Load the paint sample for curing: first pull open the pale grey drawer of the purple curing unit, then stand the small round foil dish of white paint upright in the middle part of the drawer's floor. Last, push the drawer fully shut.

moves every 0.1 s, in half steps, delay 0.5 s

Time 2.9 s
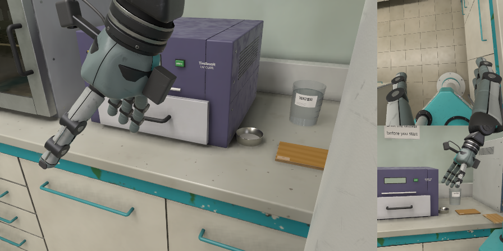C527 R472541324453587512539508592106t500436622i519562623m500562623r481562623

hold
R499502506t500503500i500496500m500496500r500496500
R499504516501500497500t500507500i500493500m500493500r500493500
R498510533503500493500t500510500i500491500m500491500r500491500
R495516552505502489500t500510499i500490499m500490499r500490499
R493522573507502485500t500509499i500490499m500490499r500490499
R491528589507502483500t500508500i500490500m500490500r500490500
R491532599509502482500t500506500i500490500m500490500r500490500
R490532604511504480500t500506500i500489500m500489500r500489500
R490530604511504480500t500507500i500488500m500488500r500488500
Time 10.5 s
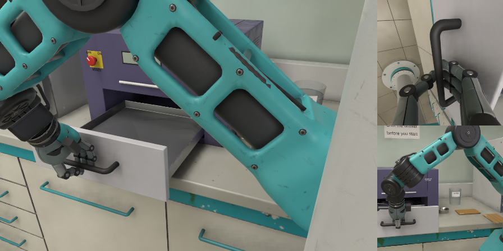C527 R441589379521587546535450579004t500489622i519507624m500508624r481508624

R527410511494508509500t500490500i500510500m500510500r500510500
R542424536493512515500t500489500i500511500m500511500r500511500
R551446560493514517500t500488500i500512500m500512500r500511500
R555468576493514517500t500487500i500512500m500512500r500511500
R555486579493514515500t500487500i500512500m500512500r500512500
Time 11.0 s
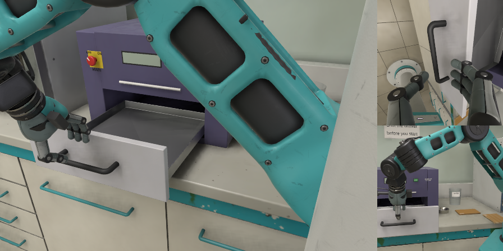C527 R440572373519587544538452579037t500473621i519525623m500525623r481525622

R548494569495512513500t500487500i500511500m500512500r500512500
R539494556496510512500t500487500i500511500m500511500r500512500
R526496538498506508500t500489500i500510500m500510500r500510500
R516498523t500494500
R507498510499502503500
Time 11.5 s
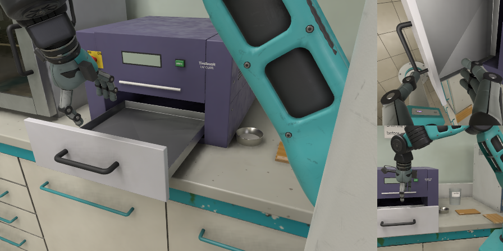C527 R452557386511592537552463577070t500457622i519542623m500542623r481541623

hold
R500500500
hold
R502500499
R510502500
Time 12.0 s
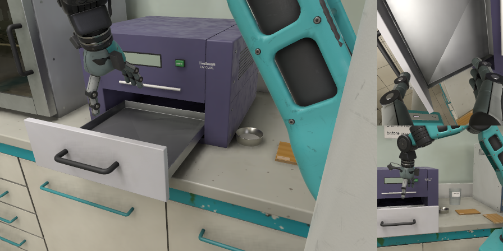C527 R460556397507594534559469574099t500443622i519556623m500556623r481556623

R522502500499500503500
R543504499499502506500
R567506498500502507500
R589508499500504510500
R604508499498504511500
R611508498498504511500
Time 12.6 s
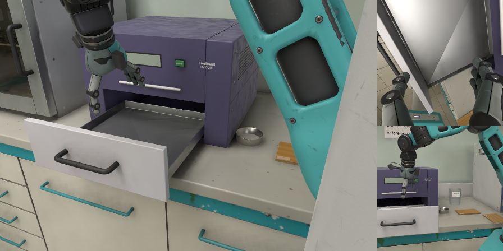C527 R461556398506594534560470574101t500442622i519557623m500557623r481557623

R613510497498506511500
R613510497499506513500
R614510499499504513500
R613512502498504511500
R611516506498506511500
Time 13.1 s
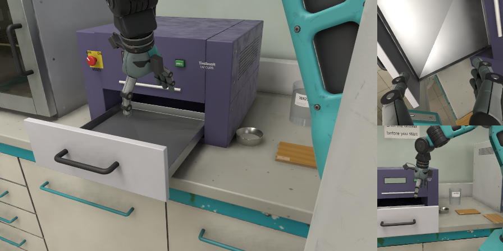C527 R479558398500594533564475572101t500442622i519557623m500557623r481557623

R610520514499506513500
R606526526499504513500
R599534541499504513500
R590542552499506513500
R579548565501506512500
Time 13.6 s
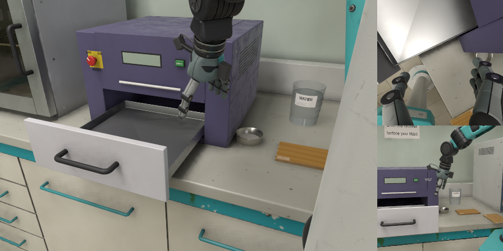C527 R509560397491594532570483570101t500442622i519557623m500557623r481557623

R566550574501504512500
R551554581500504510500
R539554585500504507500
R526550577502504506500
R519540562502502506500
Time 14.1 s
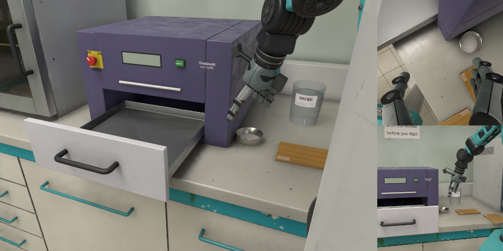C527 R536568406481593532574492566101t500442622i519557623m500557623r481557623

R511528544
R507516527501502502500
R504508512
R502502503
hold
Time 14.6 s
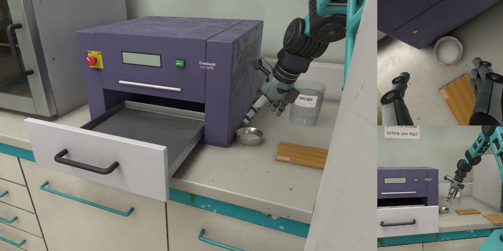C527 R548580425475591532577498564101t500442622i519557623m500557623r481557623

hold
R497506502t500503500i500497500m500497500r500497500
R493514505t500503500i500499500m500499500r500498500
R491528508t500508502i500497501m500497501r500496501
R488536511t500501500i500498500m500499500r500499500
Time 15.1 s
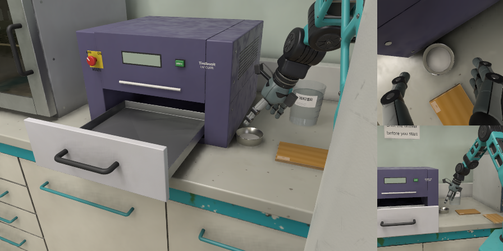C527 R550586434473590533578500563101t500442622i519557623m500557623r481557623

R486542515t500503501m500498500r500498500
R486544515t500498499i500500499m500501499r500500499
R485544513t500499500m500501500r500499500
R485540513t500498499m500500499r500501500
R488532511m500499500
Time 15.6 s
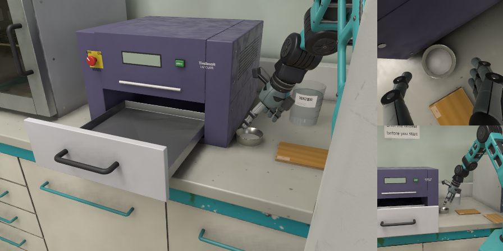C527 R548590435473590533578500563094t500446623i519555624m500555624r481554624

R495520506
R497510502
hold
hold
hold
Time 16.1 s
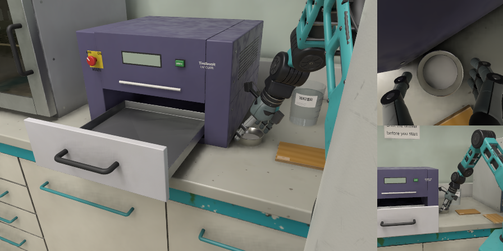C527 R544601438473590533578500563094t500445622i519554623m500554623r481553623

Rt500504500i500496500m500497500r500497500
Rt500507500i500492500m500493500r500493500
Rt500510500i500489500m500491500r500490500
Rt500510500i500489500m500489500r500489500
Rt500508500i500489500m500489500r500489500
Rt500506500i500489500m500489500r500489500
Rt500498500i500494500m500501500r500495500
Rt500494500i500495500r500501500
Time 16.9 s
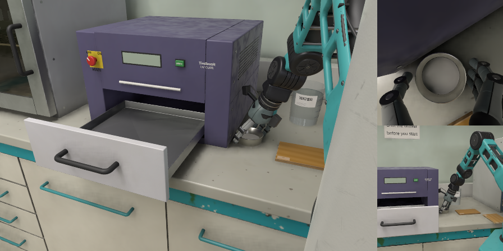C527 R544603439473590533578500563088t500448622i519550623m500551623r481551623

Rt500502500i500500501m500499500r500499500
Rt500506500m500496500
R502494499i500499500r500498500
R502484499t500507501i500495500m500495500r500494500
R504466495m500494500
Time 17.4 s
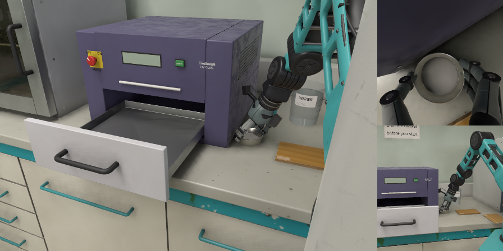C527 R544603439473590533578500563071t500454622i519536623m500540623r481539623

R506446488r500494500
R508432480i500497500
R506430474
R505442475
R504460481
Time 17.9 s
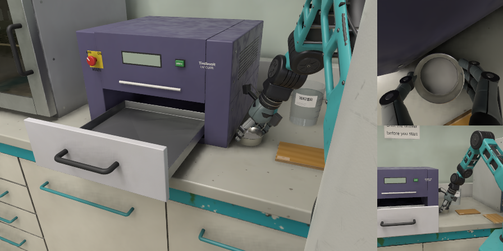C527 R544602439473590533578500563071t500454622i519536623m500540623r481539623

R502478489
hold
hold
hold
R499498491
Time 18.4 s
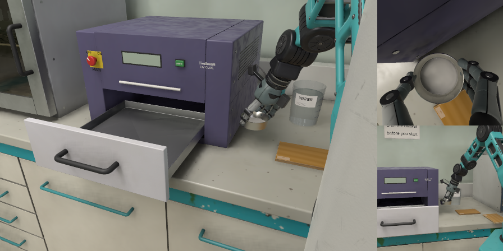C527 R546586434473590534578500563071t500453622i519534624m500539623r481537623

R498494480
R494490463
R490488446
R479482427
R465478415
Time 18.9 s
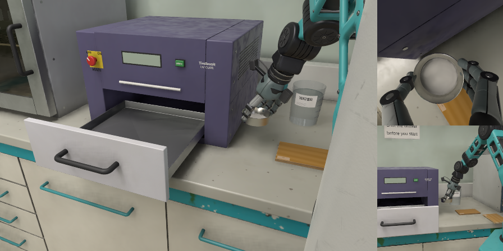C527 R546583432473590533578500563071t500453622i519534624m500539623r481537623

R443476415
R423480424
R406484446
R395488471
R388494497
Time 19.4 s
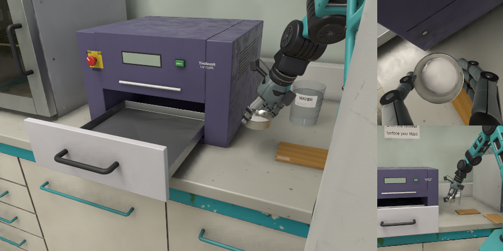C527 R543580421473590534578500563071t500453622i519534624m500539623r481537623

R387498515
R388500524
R388500529
R388502532
R387504530
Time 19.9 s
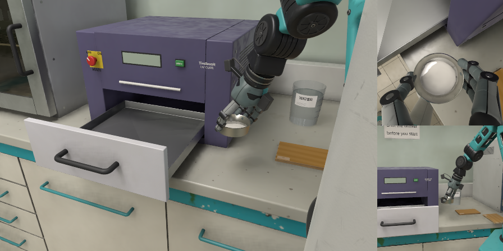C527 R526576404473590534578500563071t500453622i519534624m500539623r481537623

R388504529
R391506529
R397518530
R407532528
R432554521
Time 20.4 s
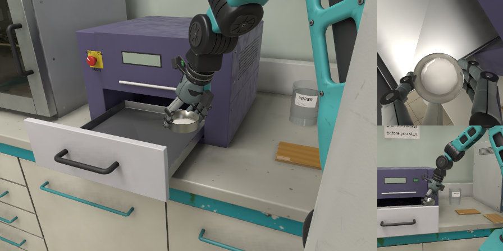C527 R493575409473591533578500563071t500453622i519534624m500539623r481537623

R456570514
R477568509
R488556504
R496538501
R500524500
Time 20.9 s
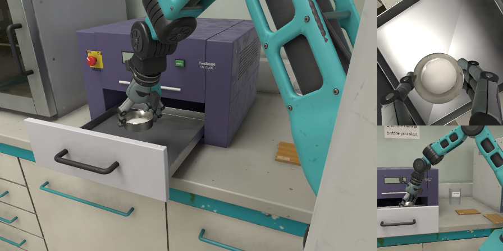C527 R465579417473591533578500563071t500453622i519534624m500539623r481537623

R503512501
hold
R500500500
hold
Rt500505500i500498500m500497500r500497500
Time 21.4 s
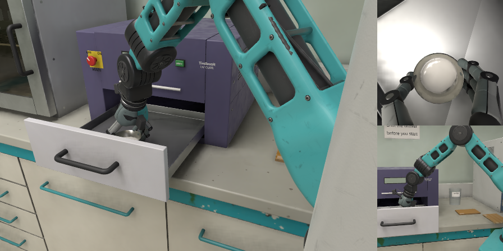C527 R458594419473591533578500563071t500453622i519534624m500539623r481537623

Rt500502500i500499500m500499500r500499500
R500500500502498499500t500499500i500501500m500501500r500501500
R500502500
R500502500500498500500t500499500i500501500m500501500r500501500
Rt500499500i500502500m500501500r500501500
